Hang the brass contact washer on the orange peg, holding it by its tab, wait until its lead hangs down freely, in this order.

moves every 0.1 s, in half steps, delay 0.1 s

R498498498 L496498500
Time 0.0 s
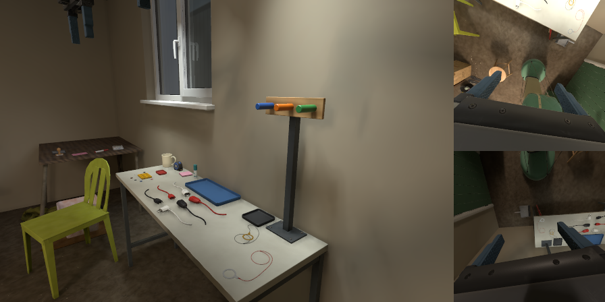C513 R479466358500600500429500570110e513434239 L401466439500600500572500430110e276412458

R498504502
R497516510500502500500 L498498498
R498542522500514500500 L498498498
R501568536500532500500e509494535
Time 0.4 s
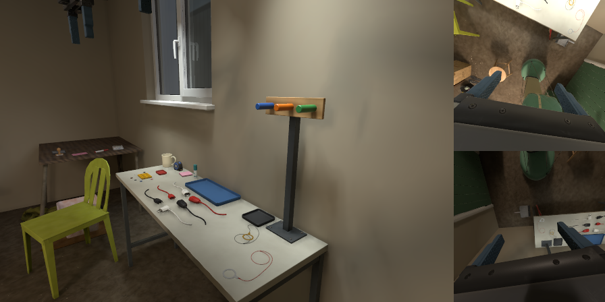C513 R479469360500600500430500571110e514434240 L401466439500600500572500430110e276412458

R507582547500556500500e507486543
R508584553500576498500e504478550
R508586557500588498500e504476558
R510584557502592498500e503480564
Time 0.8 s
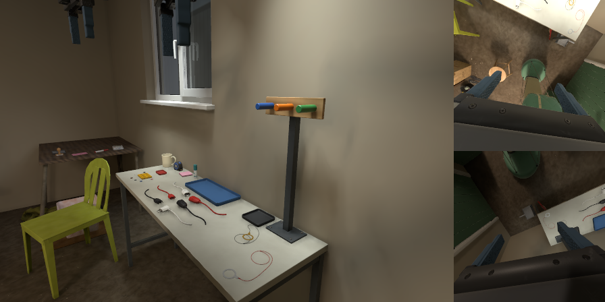C513 R481486370500600499466501594110e515432247 L402466440500600500572500430110e276412458

R512582557502592500500e519502570
R516582557502592500500
R518582557502592500500
R520580560500592498500e520510582
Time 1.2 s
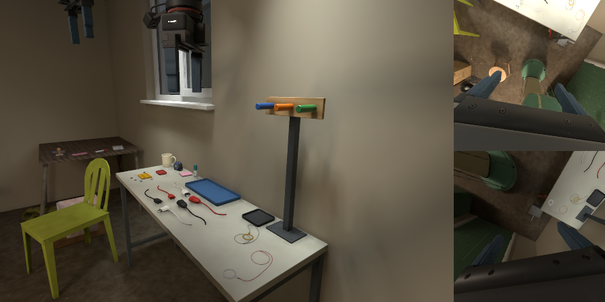C513 R484504382500600499530501595110e517430260 L401466440500600500572500430110e276412458

R520578562500594498500e524518586
R522578562502594498500e530534584
R521576564502592498500e522526586
R523578564502594500491e524536586
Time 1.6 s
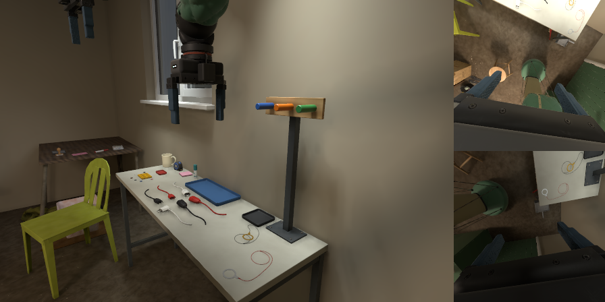C513 R488521395500600499583500556110e520432275 L401467440500600500572500430110e276412458

R523574564502592500500e522540586
R523574564502592498480e518536586
R525572564502592498500e512534587
R525572566502592498488e520556584
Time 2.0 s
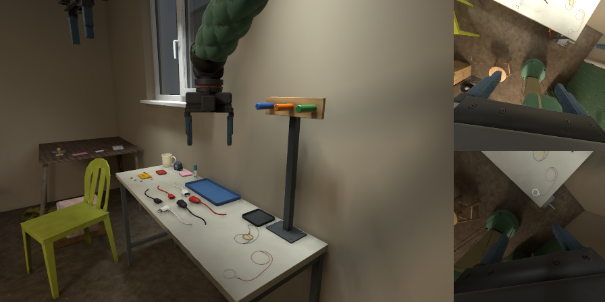C513 R493537409500600499600500494090e524438291 L401467440500600500572500430110e276412458

R527574566502594500500e516556583
R529572564500592500489e508548585
R529572566500594498500e502542588
R529572566502594498489e508564583
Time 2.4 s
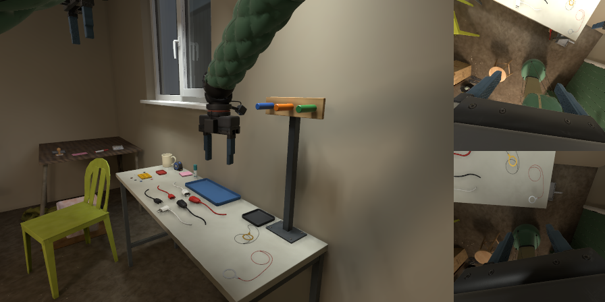C513 R499552423500600499575500433067e526447307 L401467440500600500572500430110e276412458

R529568564502590498500e511572575
R531572566502594500488e502564580
R531572566502594500500e492550586
R529570564502590498489e496570578
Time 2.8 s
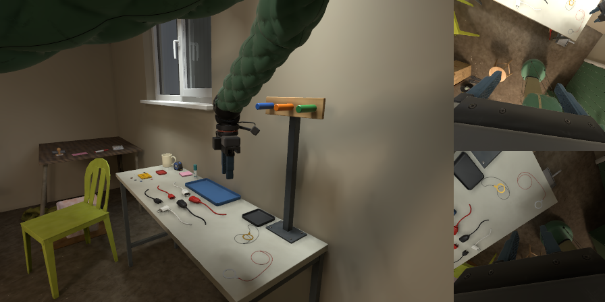C513 R505568437499600499518499402044e527458322 L401467440500600500572500430110e276412458

R531570564502592498500e497578574
R532572562500592498500
R525550546502568500500e492560558
R510524523502534500500e509568521
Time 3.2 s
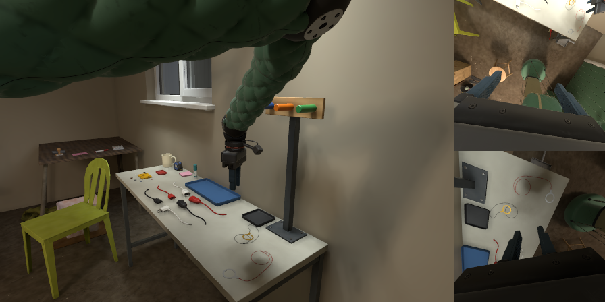C513 R512583450500600499456499410033e526469336 L401467440500600500572500430110e276412458

Re523578490
R500494494e523582488
Re519582489
R500498498e515580491
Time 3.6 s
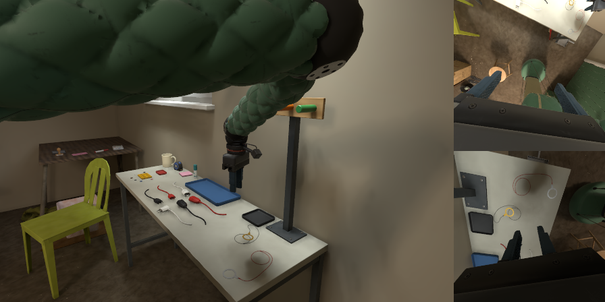C513 R512584452500600500449500414033e529482335 L401466440500600500572500430110e275412458

Re510580497
Re508580497
Re506582494 Le514498507
Re504580496 Le518496507
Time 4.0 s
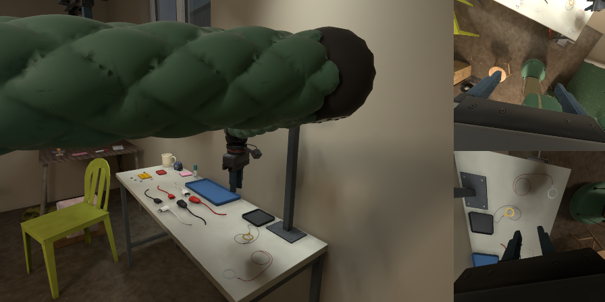C513 R512584452500600500449500414033e533496331 L401467440500600500572500430110e275413458

Re500582500
Re498580498
R500498496e494582504
Re492578503
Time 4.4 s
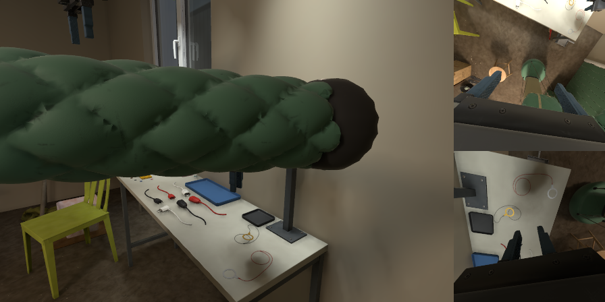C513 R512584452500600500449500414033e534511328 L401467440500600500572500430110e276412458

Re487580507
Re485580509
Re483576509
Re481576511
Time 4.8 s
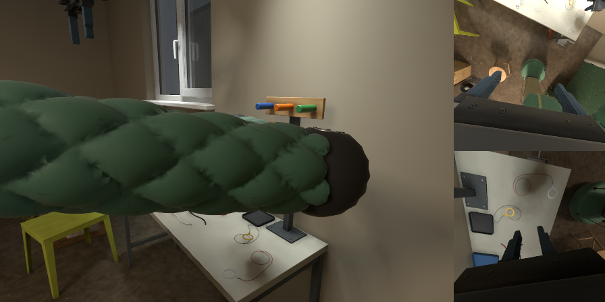C513 R512584452500600500449500414033e532526327 L401467440500600500572500430110e275412458

Re479572511
Re475576514
Re473572516
Re469572518
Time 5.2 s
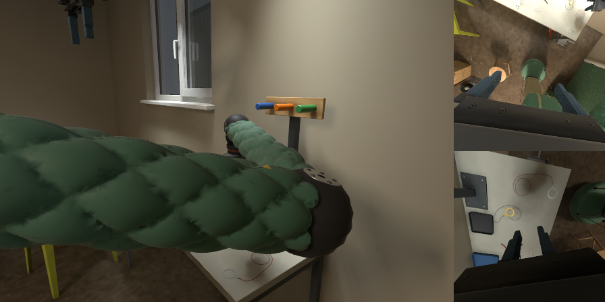C513 R512584452500600500449500414033e529540327 L401467440500600500572500430110e275413458

Re466570520
R500500498500502498493e464568521
R509520515500528498500e468548532
R521548540500562500500e466532548
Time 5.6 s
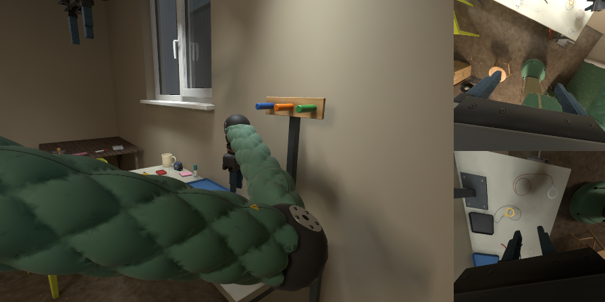C513 R512585452500600500447500415028e523555328 L401467440500600500572500430110e276412458

R530570558500586500500
R532574562500592500500
R528566556500584498500
R525558546500572498500e450534558
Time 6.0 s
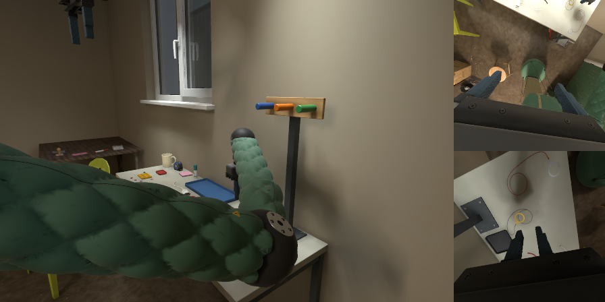C513 R519599464499600499409499459026e516561338 L401467440500600500571500430110e276412458

R521550542502564498500e431556561
R521548540502558498500e392588574
R519554540502552498500e359600590
R519562538500548498500e348580599
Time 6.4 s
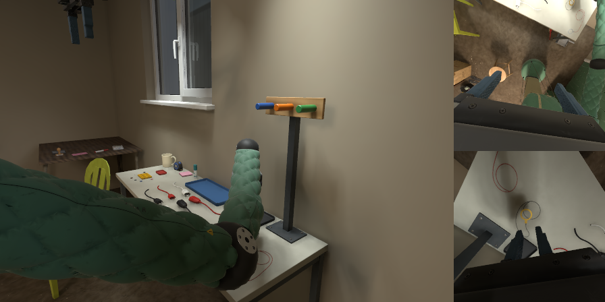C513 R523610474499600500400499502026e502574349 L401466440500600500572500430110e275412458

R518570533500536498500e379542589
R518570531500520496500e435498563
R518560521500508496500
R513536511
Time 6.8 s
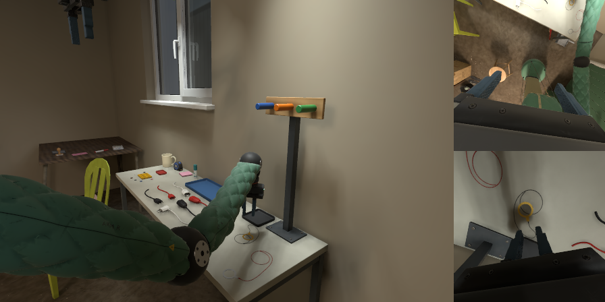C513 R527625481499600499403499524026e479585364 L401467440500600500571500430110e276412458

R506518504
hold
hold
hold
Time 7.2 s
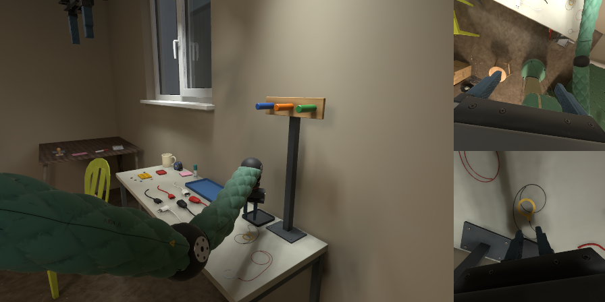C513 R529629482500600500403500524026e479584366 L401466440500600500572500430110e276412458

hold
hold
hold
R503494492
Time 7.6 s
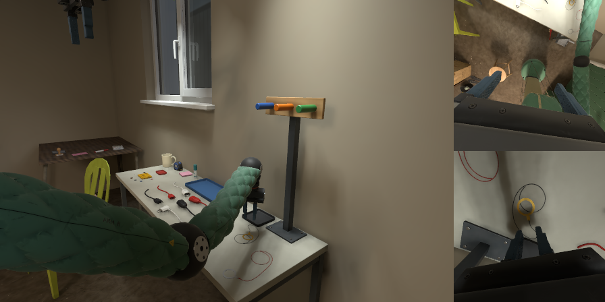C513 R528629482500600500403500524026e479584366 L401467440500600500572500430110e276412458

R503492492
hold
hold
R500496498
